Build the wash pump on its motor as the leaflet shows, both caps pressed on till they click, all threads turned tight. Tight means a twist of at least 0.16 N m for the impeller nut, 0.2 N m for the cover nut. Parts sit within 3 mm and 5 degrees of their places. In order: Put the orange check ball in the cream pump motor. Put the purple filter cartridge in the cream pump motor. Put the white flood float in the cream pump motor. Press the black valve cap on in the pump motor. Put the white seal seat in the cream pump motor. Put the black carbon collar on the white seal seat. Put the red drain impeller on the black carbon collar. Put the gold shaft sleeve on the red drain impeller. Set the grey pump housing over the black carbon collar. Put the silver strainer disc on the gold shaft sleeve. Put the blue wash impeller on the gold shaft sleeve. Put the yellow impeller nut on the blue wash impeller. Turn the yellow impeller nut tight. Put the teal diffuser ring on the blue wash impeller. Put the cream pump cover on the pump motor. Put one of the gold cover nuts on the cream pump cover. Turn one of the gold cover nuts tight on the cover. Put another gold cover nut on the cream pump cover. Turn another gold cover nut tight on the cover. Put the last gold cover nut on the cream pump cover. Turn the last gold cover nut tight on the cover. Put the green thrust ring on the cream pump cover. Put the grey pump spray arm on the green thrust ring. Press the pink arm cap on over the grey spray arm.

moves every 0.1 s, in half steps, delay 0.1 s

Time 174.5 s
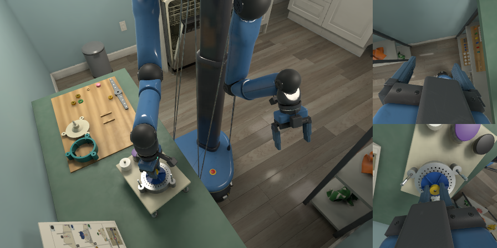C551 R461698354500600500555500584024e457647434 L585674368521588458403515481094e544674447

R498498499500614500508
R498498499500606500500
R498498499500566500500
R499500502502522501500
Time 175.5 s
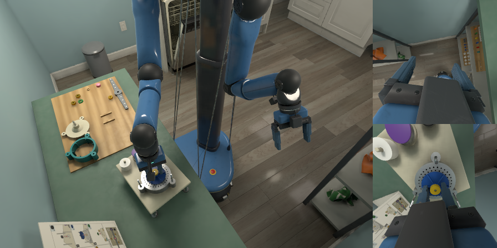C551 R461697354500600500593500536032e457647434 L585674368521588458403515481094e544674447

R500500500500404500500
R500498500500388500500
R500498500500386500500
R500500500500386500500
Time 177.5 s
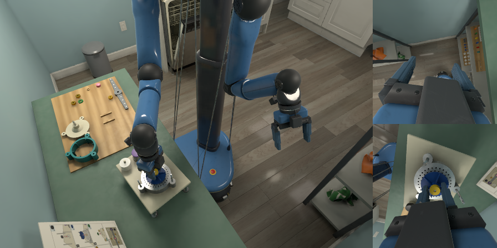C551 R461698354500600500482500402032e457647434 L585674368521588458403515481094e544674447

R500500500499386502500
R500500500500388500500
R500500500500388500481
R500500500500386500500
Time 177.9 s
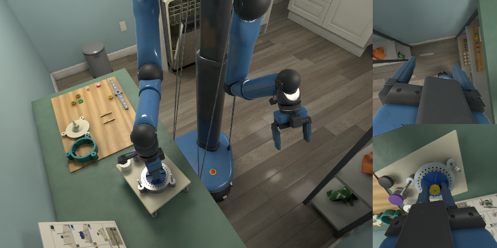C551 R461698354500600500563500422032e457647434 L585674368521588458403515481094e544674447

R499500502500402500500
R500500500500482500500
R499500502500568500500
R499500502500608500500
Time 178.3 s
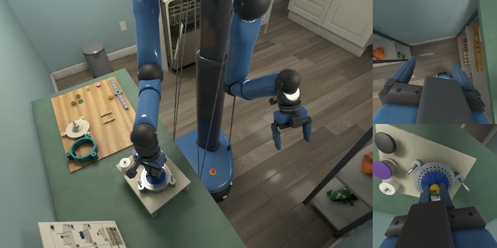C551 R461698354500600500587500450025e457647434 L585674368521588458403515481094e544674447

R500500500500614500500
R502500501500614500500
R502500501500614500500
R500500500500612500500
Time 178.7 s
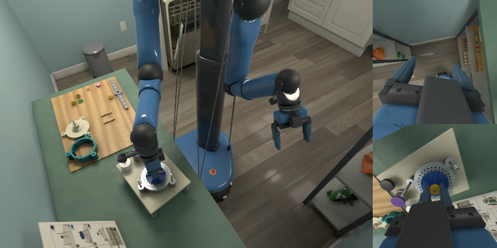C551 R461698354500600500518500402025e457647434 L585674368521588458403515481094e544674447

R500500500500612500500
R501500498500614500500
R501498498500614500500
R501498498500614500500
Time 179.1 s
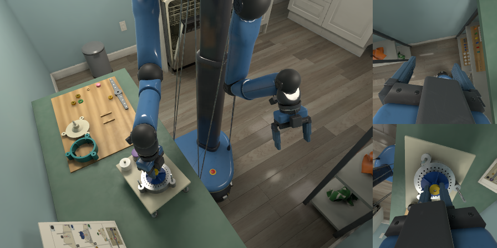C551 R461698355500600500437500423025e457647434 L585674368521588458403515481094e544674447

R501498498500614500500
R501498498500614500500
R499498497498614499500
R499498497498614499500
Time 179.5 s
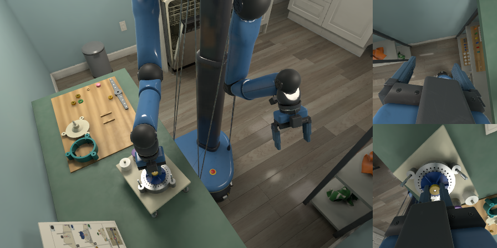C551 R461698355500600501400500498025e457647434 L585674368521588458403515481094e544674447

R499498497500614500500
R499498497500612500500
R499498497499614502500
R499498497499614502500
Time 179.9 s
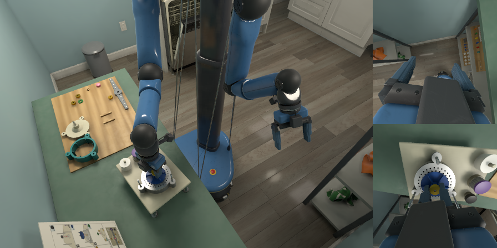C551 R461698355500600500434500575025e457647434 L585674368521588458403515481094e544674447

R496498498500614500500
R496498498500614500500
R496498498499614502500
R498498499499614502500
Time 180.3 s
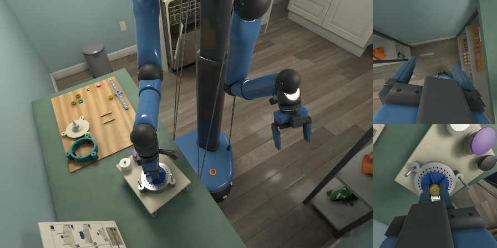C551 R461698354500600500515500599025e457647434 L585674368521588458403515481094e544674447

R498498499500614500510
R497498501500614500507
R497498501499606502500
R499500502500564500500
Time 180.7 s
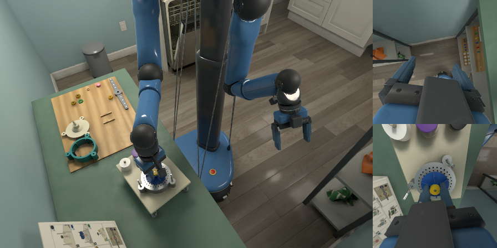C551 R461698354500600500585500553035e457647434 L585674368521588458403515481094e544674447

R502500501500522500500
hold
hold
hold
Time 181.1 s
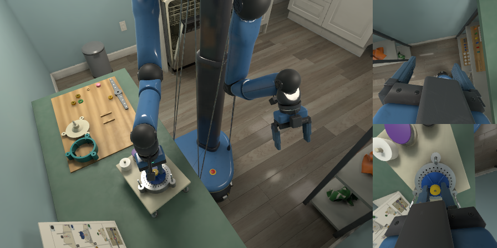C551 R461698354500600500593500536032e457647434 L585674368521588458403515481094e544674447

hold
R500498500500454500500
R500498500500408500500
R500500500500394500500
R500500500500392500500
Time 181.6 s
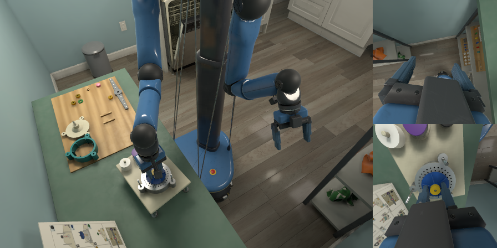C551 R461698354500600500568500573032e457647434 L585674368521588458403515481094e544674447

R499500502500392500500
R499500502500392500500
R500500500500392500500
R500498500500392500500
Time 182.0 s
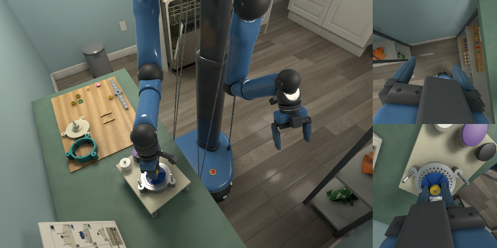C551 R461698354500600500493500600032e457647434 L585674368521588458403515481094e544674447

R500498500500392500500
R500500500500394500482
R500500500500394500500
R500500500500400500500
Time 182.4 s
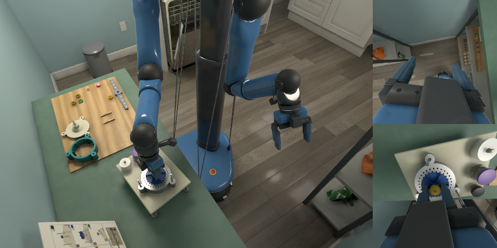C551 R461698354500600500422500563032e457647434 L585674368521588458403515481094e544674447

R500500500500438500500
R500498500500484500500
R499498502500530500500
R499498502500566500500
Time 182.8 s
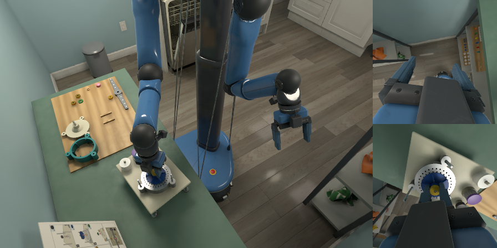C551 R461698354500600500406500534024e457647434 L585674368521588458403515481094e544674447

R499498502502580501500
R500498500500582500500
R500498500500580500500
R502498501500580500500
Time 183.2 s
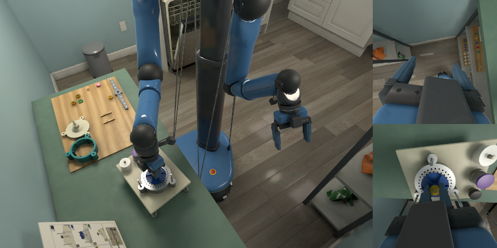C551 R461698354500600500448500585024e457647434 L585674368521588458403515481094e544674447

R502498501500580500500
R502498501500580500500
R500498500500582500500
R500498500500582500500
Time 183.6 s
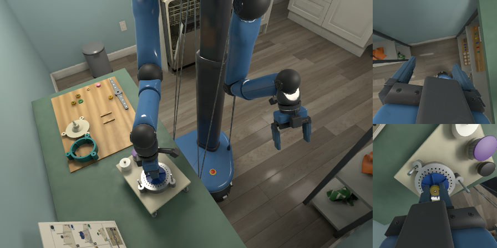C551 R461698354500600500499500600024e457647434 L584674368521588458403515481094e544674447

R501498498500580500500
R501498498500580500500
R501498498500582500500
R501498498500576500500
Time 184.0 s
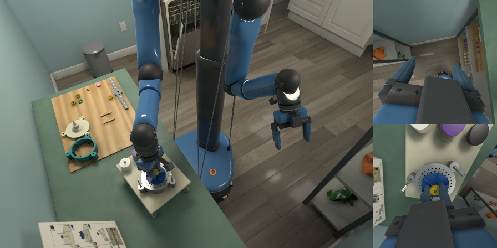C551 R461698355500600500557500582024e457647434 L585674368521588458403515481094e544674447

R501498498500546500500
hold
hold
hold
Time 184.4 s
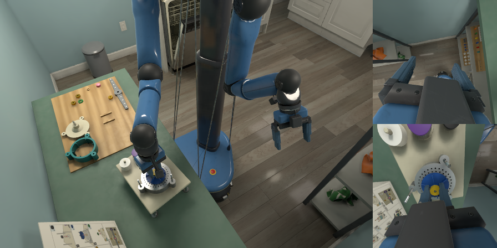C551 R461698355500600501578499562024e457647434 L585674368521588458403515481094e544674447

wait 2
R501498498497530501500
R501498498497554501500
R501498498500538500500
hold
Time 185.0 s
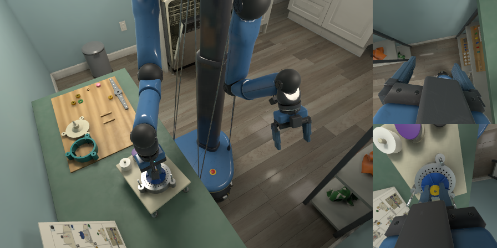C551 R461698355500600500591500540024e457647434 L585674368521588458403515481094e544674447

hold
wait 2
R499498497500500500510
R499498497499500502508
hold
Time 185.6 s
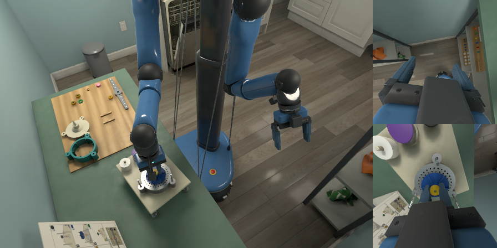C551 R461698355500600500592500539024e457647434 L585674368521588458403515481094e544674447

hold
hold
R500500500500498500500
R502500501500476500500
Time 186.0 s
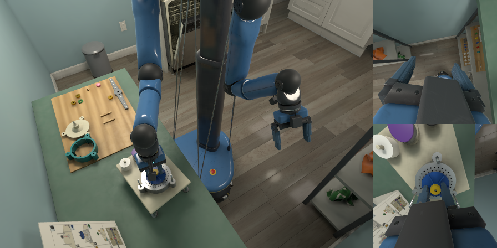C551 R461698354500600500592500540032e457647434 L585674368521588458403515481094e544674447

R501500503500434500500
R499500502500404500500
R500500500500396500500
R500500500500396500500
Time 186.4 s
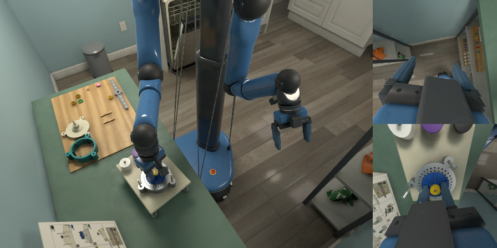C551 R461698354500600500551500586032e457647434 L585674368521588458403515481094e544674447

R500500500500396500500
R500500500500396500500
R500498500500396500500
R499498502500396500500
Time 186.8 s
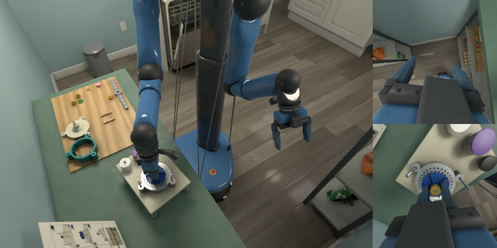C551 R461698354500600500474500596032e457647434 L585674368521588458403515481094e544674447

R499500502500396500500
R500500500500396500500
R500500500502396501500
R500498500502396501500
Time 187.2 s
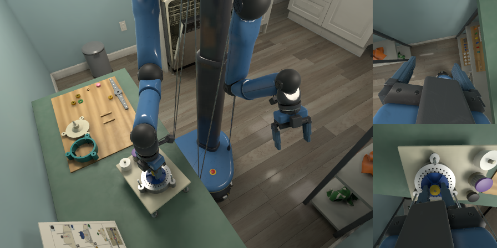C551 R461698354500600500413500549032e457647434 L585674368521588458403515481094e544674447

R500498500500396500500
R500500500500396500500
R500500500500396500500
R502500501500396500500
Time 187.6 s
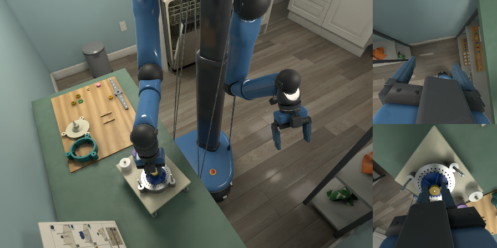C551 R461698354500600500407500462032e457647434 L585674368521588458403515481094e544674447

R499500502500396500500
R499500502500396500500
R500498500500396500500
R500498500500396500482
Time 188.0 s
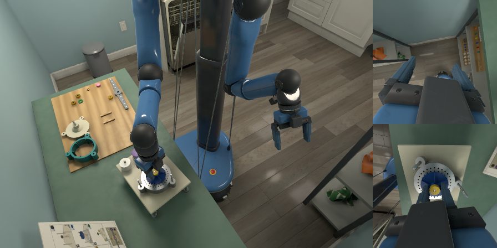C551 R461698354500600500462500407032e457647434 L585674368521588458403515481094e544674447

R500500500500396500500
R500500500500420500500
R500500500500462500500
R500498500500510500500
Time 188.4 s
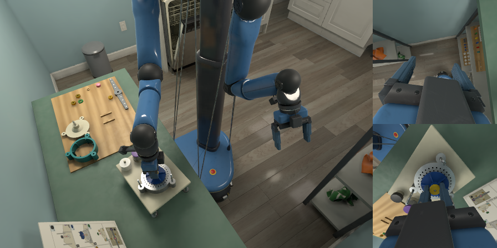C551 R461698354500600500508500400025e457647434 L585674368521588458403515481094e544674447

R500498500500556500500
R500498500500582500500
R500498500500588500500
R501498498500588500500
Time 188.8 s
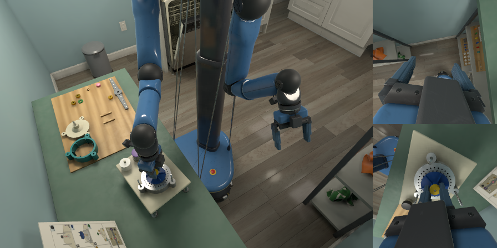C551 R461698355500600500456500410025e457647434 L585674368521588458403515481094e544674447

R501498498500590500500
R501498498499590502500
R501498498499588502500
R501498498500588500500
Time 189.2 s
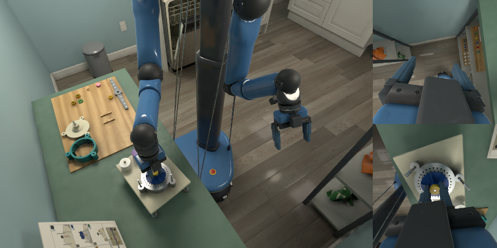C551 R461698355500600500409500458025e457647434 L585674368521588458403515481094e544674447

R499498497500588500500
R499498497500590500500
R499498497498590499500
R499498497497588501500
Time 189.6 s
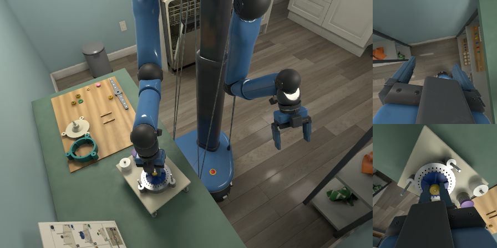C551 R461698355500600500403500524025e457647434 L585674368521588458403515481094e544674447

R499498497499588502500
R499498497500590500500
R498498499500590500500
R500498500500588500500
